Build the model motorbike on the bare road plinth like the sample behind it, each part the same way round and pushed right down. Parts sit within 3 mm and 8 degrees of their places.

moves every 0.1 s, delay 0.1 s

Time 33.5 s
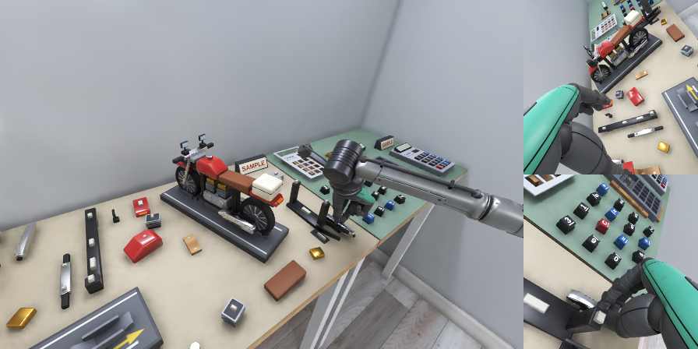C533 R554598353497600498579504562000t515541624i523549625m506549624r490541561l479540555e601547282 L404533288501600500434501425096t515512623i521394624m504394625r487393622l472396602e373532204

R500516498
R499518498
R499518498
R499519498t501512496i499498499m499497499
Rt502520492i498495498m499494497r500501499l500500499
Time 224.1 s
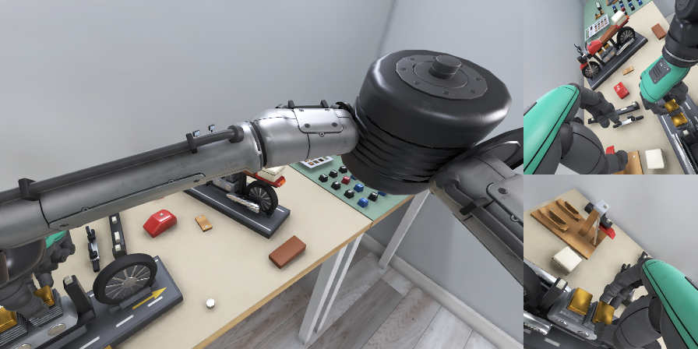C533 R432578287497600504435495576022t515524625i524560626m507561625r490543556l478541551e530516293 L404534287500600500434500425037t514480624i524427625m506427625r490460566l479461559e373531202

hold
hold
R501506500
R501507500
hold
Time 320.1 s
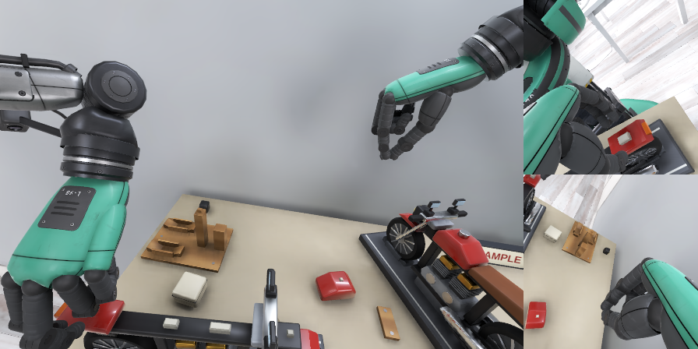C533 R550537323501600500407501536000t513542623i518553625m506544568r490541560l478540555e617532262 L454566281500600499507501600033t515478624i523429625m506429625r490460566l478461559e402505250

Lt500496500i500504500m500505500
Li500504500m500505500
Lt500496500i500504500m500505500
Lt500496500i500504500m500505500
Lt500496500i500504500m500505500
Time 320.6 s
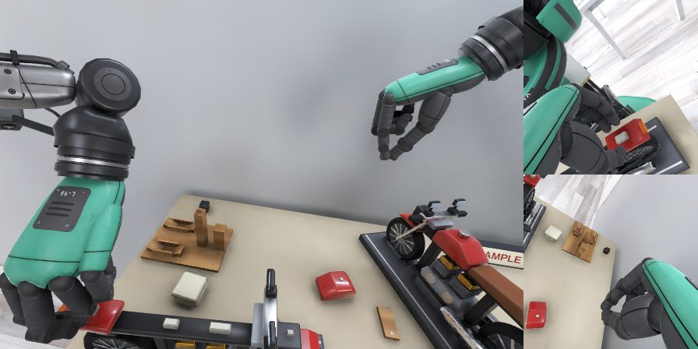C533 R550537323501600500407501536000t513542623i518553625m506544568r490541560l478540555e617532262 L454566281500600500507500600023t515473624i523434625m506436625r490460566l478461559e402505249

Lt500496500i500504500m500505500
Lt500496500i500504500m500505500
Lt500496500i500505500m500505500
Lt500496500i500505500m500505500
Lt500496500i500505500m500505500
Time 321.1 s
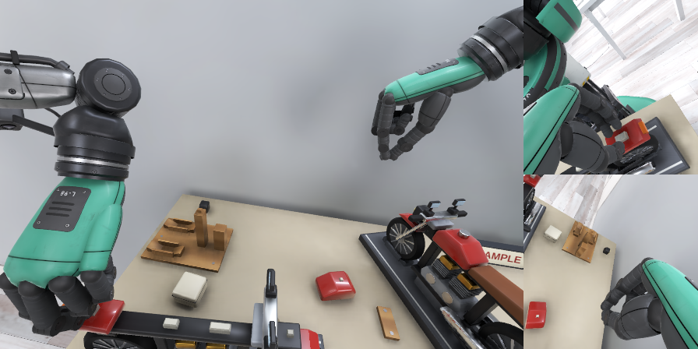C533 R550537323501600500407501536000t513542623i518553625m506544568r490541560l478540555e617532262 L454566281500600500507500600009t515467624i523441625m506444625r490460566l478461559e402505249

Lt500496500i500505500m500505500
Lt500496500i500505500
Lt500495500i500505500
L500500500t500495500
L500502500500500499500t500495500
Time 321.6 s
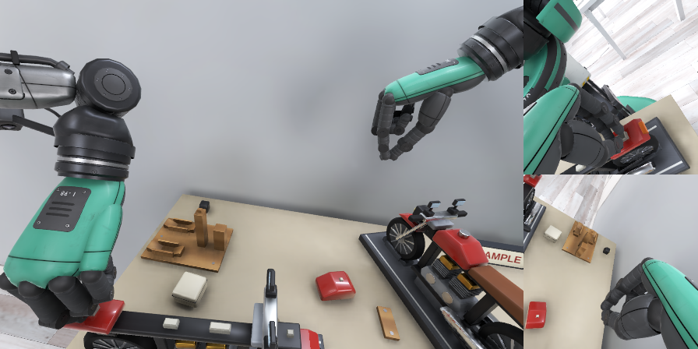C533 R550537323501600500407501536000t513542623i518553625m506544568r490541560l478540555e617532262 L454566281500600500507500600000t515461624i524448626m506450626r490460566l478461559e402505249

L501505500500501499500t500497499i500503499m500502499
L501507500t501491497i499505498m500504498r500499498l501500498
L501507500t500496498i499503499m500504499r500500497
L500509500i499503499r500500497l501500497
L500510501t500493498i499504499m500504499r500499497
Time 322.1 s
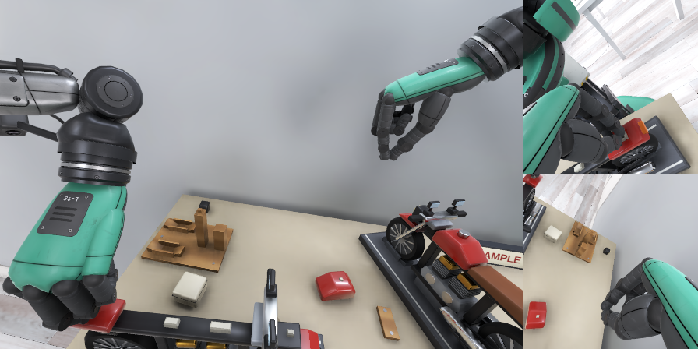C533 R550537324501600500407501536000t513542623i518553625m506544568r490541560l478540555e617532262 L454568282500600500508500600000t515460624i524451625m506452624r490460564l479461558e402507250

L500511501
L500511501r500499499
L500512501
hold
L499513501
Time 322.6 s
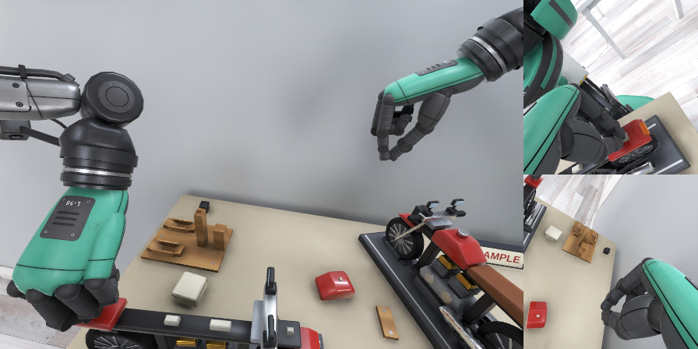C533 R550537324501600500407501536000t513542623i518553625m506544568r490541560l478540555e617532263 L454569282500600501508499600000t515461625i523453625m506454623r490459561l479461556e401507251

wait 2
Rt501501500i501501501m500500501
Rt501489502i499514503m499499511
Rt499473504i501533503m498509537r500500502l501500501
Rt501456502i505547498m499537552l500500502
Rt502459498i506535496m500561542r500500502
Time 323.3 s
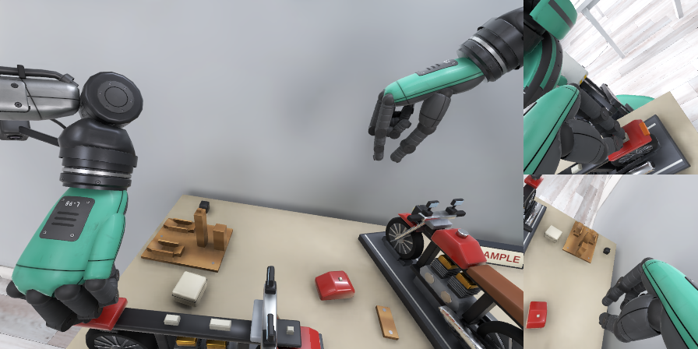C533 R550537324501600500407501536037t513517627i519586629m505552606r490541562l479540556e617532263 L454569282500600501508499600000t515461625i523453625m506454623r490459561l479461556e401507251

Rt502471495m502553519r500500502l500500502
Rt501485496i502510497m502525504r500500502
Rm501510499r500500502l500500502
Rr500500502
Ri500502499 Lt501492497
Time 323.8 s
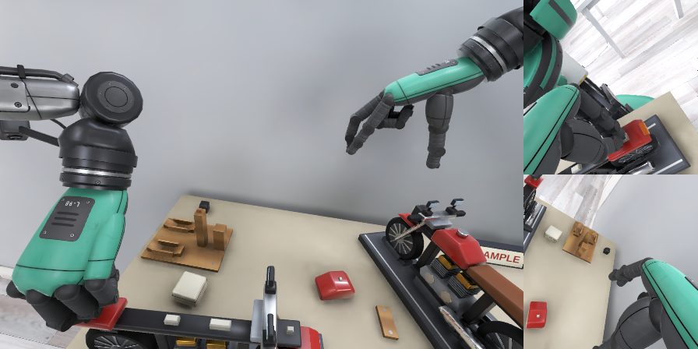C533 R550537324501600500407501536096t515487623i524606624m506606625r490541565l478540559e617532263 L454569282500600501508499600000t515461625i523453625m506454623r490459561l479461556e401507251

Rt500501500m500501500r500499501l501499501
Rr500499501
Ri500502499 L499512501
L499506502
R497502503t500509502i500499500m500496500 L499499502500499499500
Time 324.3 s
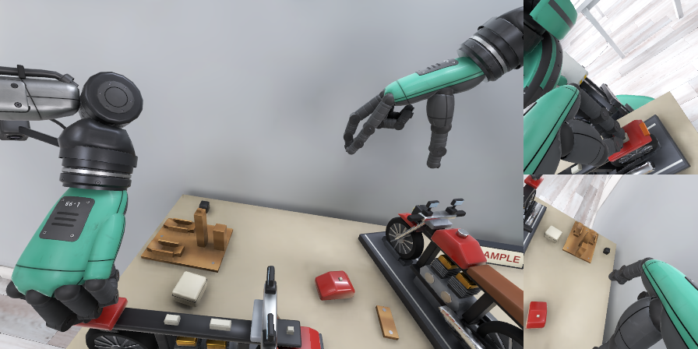C533 R550537324501600500407501536096t515488623i524602625m506607625r490540566l479539560e617532263 L454569282500600501508499600000t515462624i523454624m506455623r490459561l479461556e401507251

R490506506t500515502i500494500m500491500 L498490502500498499500t501491498i499500500m500499501
R480512509500499500500t500517501i500492499m500488500 L495482501500495500500i499501499
R470520514500498500500t500512500i500493499m500488500 L486483501500486500500t500490497m499501499l500499500e491494487
R463526518500498500500t500511500i500492499m500488500 L476490502500477500500t500492498e484497481
R457530521500497500500t500513500i500489500m500488500 L471496504499471500500t501490496i499504498m499503497l500500499e478505478
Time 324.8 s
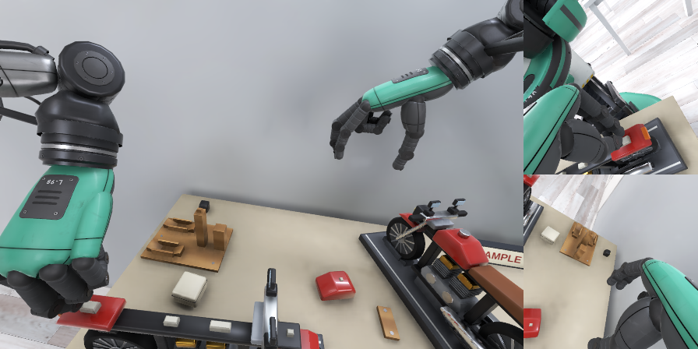C533 R540543328501600500406501534070t515507624i523592625m506592625r490540566l479539560e612532270 L450562282501600501493499600000t515459624i523450625m506451625r490459561l479460556e397506244

R454531523500497500500t500508500i500488500m500488500 L470499504499468500500t501488495i499506498m500504497r500500499l500500499e477507476
R454532523500497500500t500505500i500488500m500488500 L472501504500467500500t501487494m500505497r500500498l500500498e478507474
R455531522501497501500t500502500i500495500m500495500 L474499503500467500500t501486494i498507497r500499498l500499498
R455532522501497501500t500502500i500495500m500496500 L475498502499467500500t500495499i498502499m499501500r500499497l500499498e478517474
R455531523501497500500t500499500i500499500m500499500 L475496502500467500500t500498499i499501499m499500500l500499498e480516473
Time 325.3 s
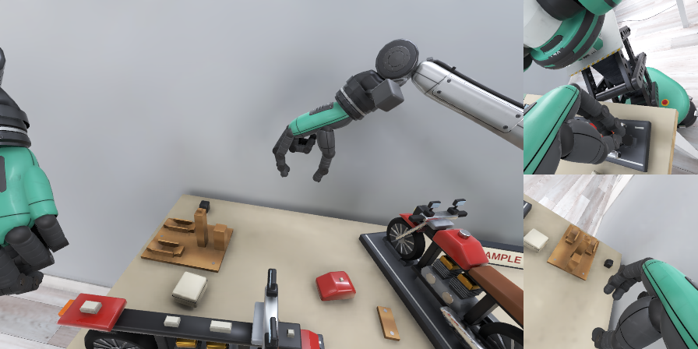C533 R514561342501600499404501528044t515517624i523576625m506577625r490540566l479539560e598535285 L433561284501600500433500574000t516458624i524450625m506451624r490458559l478459553e385511231

R455532523501496500500t500505499i500496499m500496499r500500499l500500499 L476495503500467501500t500498499r500500499l501500500e482516472
R455531523501496501500t500502500i500499500m500499500r501500500l501500500 L477492503500467501500r500500501e485515473
R455532522501497501500t500507499i500497499m500497499r500500499 L479490502500466500500r500500502l501501502e487513471
R454531523501497500500t500499500i500501500m500501500r500500501l500500501 L480488502500466500500e490509471
R454531523501497500500 L481485502500467500500e491512473
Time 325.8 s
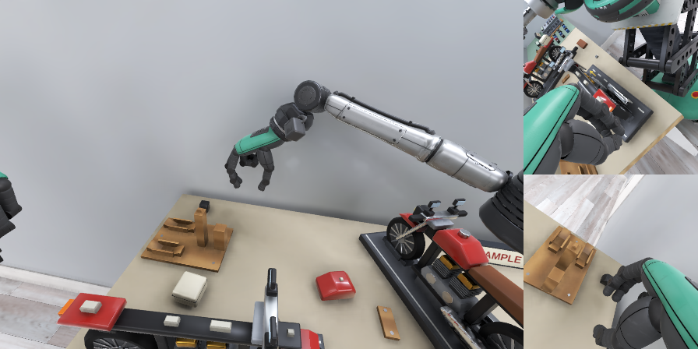C533 R492576353501600499402501521036t515522624i523573625m506573625r490540566l479539559e575540297 L422557286500600500403500526000t515458624i524450625m506451624r490458559l479460554e377518215

R456531522501497501500m500501501 L481484502500467500500e492515474
R460528520501498501500 L482482502500466500500
R465524518501498500500 L484480502499467500500i499502500
R472518515 L484477502499468500500
R480513511 L484476502500468500500
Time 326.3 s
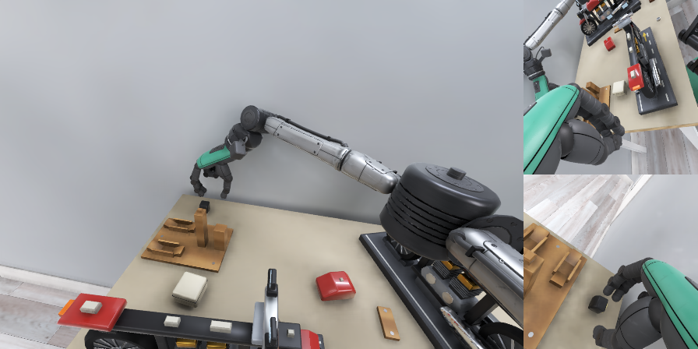C533 R470591363501600499401501516040t515519624i523574625m506574625r490540567l479539560e546545300 L413547287500600500407500464000t515458624i524450626m506451624r490458560l479460554e374524203

R491507506 L486477501500471500500
R498502502 L487479501500476500500t500496499e499505493
L490483501500482501500e499505497
L492488501500488501500e500501499
L496493501500494500500
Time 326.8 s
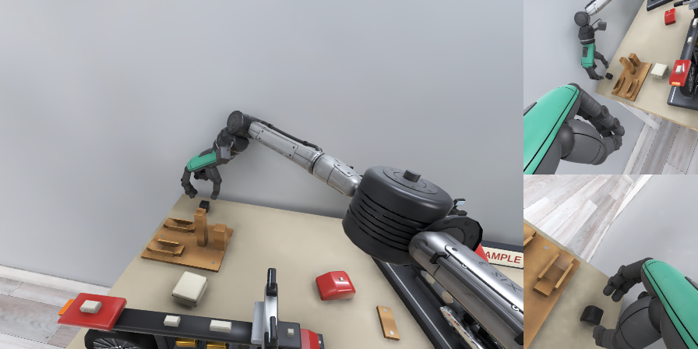C533 R466594366500600500401500516040t515519624i523574625m506574625r490540567l479539560e542545299 L405536288500600500433500426000t515458624i524450626m506451624r490458560l479460554e374526199

hold
hold
R500501499
R501510498499499500500
R501519497
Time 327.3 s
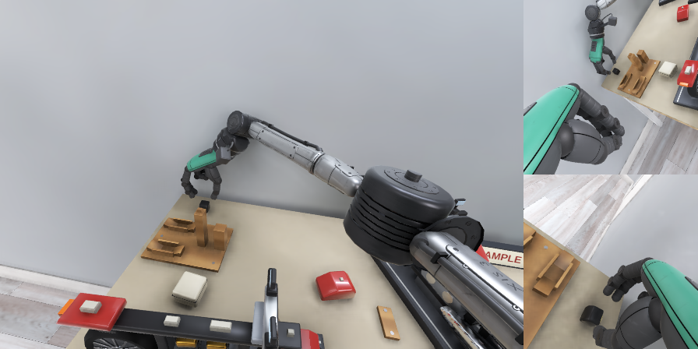C533 R466597365500600499401501516040t515519624i523574625m506574625r490540567l479539560e542546299 L405535288501600500434501425000t515458624i524450626m506451624r490458560l479460554e374526199

R500522497500499501500
R500518499
R501511500
hold
hold
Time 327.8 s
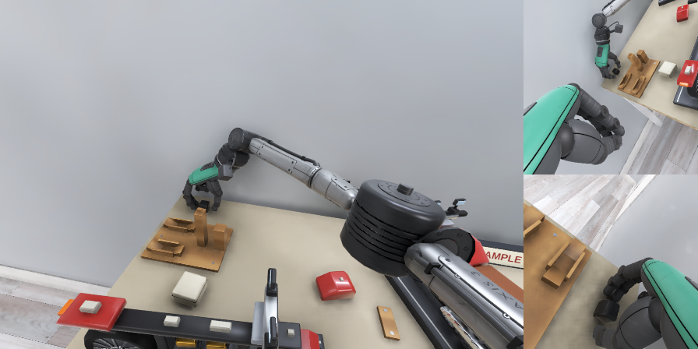C533 R466603365500600499401500515040t515519624i523574625m506574625r490540567l479539560e542550299 L405535288501600500434501425000t515458624i524450626m506451624r490458560l479460554e374526199

Rt500502501i500499501m500497500
Rt500505501i500496501m500495500
Rt500505500m500495500
Rt500506500i500494500m500495500
Rt500506500i500493500m500495500
Ri500493500m500495500
